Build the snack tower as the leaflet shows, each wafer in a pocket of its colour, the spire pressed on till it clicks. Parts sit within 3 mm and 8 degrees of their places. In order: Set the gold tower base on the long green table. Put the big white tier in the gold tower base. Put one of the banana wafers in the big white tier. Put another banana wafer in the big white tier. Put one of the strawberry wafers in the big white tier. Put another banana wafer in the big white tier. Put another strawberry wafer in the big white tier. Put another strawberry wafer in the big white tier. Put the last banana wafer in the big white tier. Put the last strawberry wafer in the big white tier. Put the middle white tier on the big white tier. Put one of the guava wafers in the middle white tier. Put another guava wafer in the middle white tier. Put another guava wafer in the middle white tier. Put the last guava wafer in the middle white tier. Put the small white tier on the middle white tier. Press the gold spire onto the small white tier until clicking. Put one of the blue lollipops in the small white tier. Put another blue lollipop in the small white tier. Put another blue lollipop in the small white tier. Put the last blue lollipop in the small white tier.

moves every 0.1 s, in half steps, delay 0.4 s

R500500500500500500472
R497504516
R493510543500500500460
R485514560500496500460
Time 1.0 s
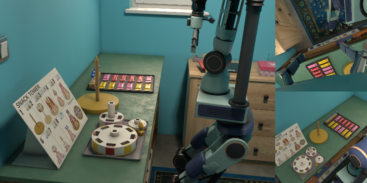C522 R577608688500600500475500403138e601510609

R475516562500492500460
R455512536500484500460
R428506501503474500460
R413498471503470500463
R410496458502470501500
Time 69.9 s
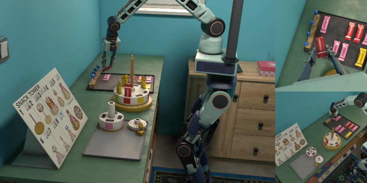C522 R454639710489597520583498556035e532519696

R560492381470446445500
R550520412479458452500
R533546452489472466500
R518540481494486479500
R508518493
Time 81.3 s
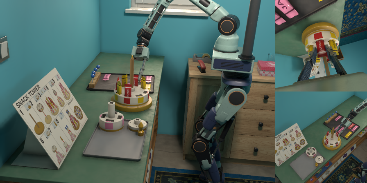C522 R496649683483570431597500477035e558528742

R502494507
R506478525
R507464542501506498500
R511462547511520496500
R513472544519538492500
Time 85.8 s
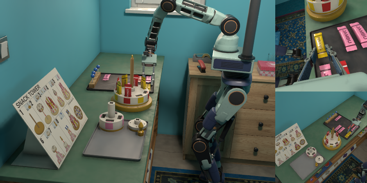C522 R516674726495577436400500507035e542550723

R501434493508496499500
R500414477517494498500
R500414456523490498500e542410410
R498414445527488499500e553412396
R501418439528488500500e567416398
R500422436528488500500e575426404
R498424432531488500500
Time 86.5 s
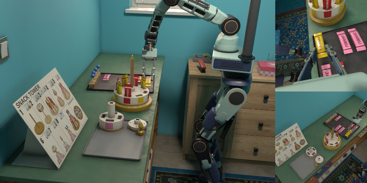C522 R516659723497582443400500505035e549532711

R498430429533486501500
R498434429532486502500
R498442429532486502500
R498448429533486504500
R497454431533488506500e570498426
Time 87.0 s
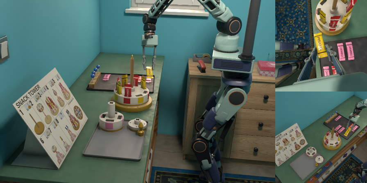C522 R516637705502595469400499493035e570512684

R497458431531488507500
R495466429531486507500
R495472429532486508500
R495478429532488508500
R495484429531488510500
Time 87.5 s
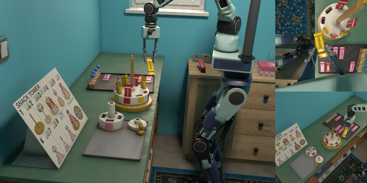C522 R515622686499600500402499481035e591508665

R494492428532486511500
R493498430531486512500e539564429
R493506430531486512500
R491514428530486514500
R487524427530486514500
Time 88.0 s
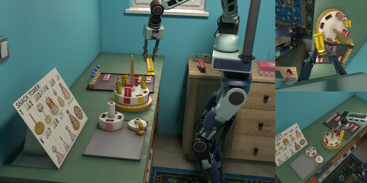C522 R514615666489595529405499468035e604518647

R483536429530488514500
R475554439529488515500
R470568455526486516500
R470570486520488514500
R476562511512492510500
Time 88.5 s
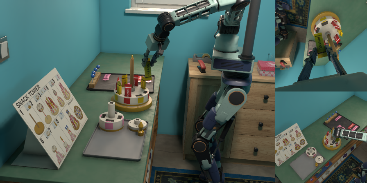C522 R511619647473580553410499456035e611541630

R486536514506494505500
R495512506
hold
hold
R497502497
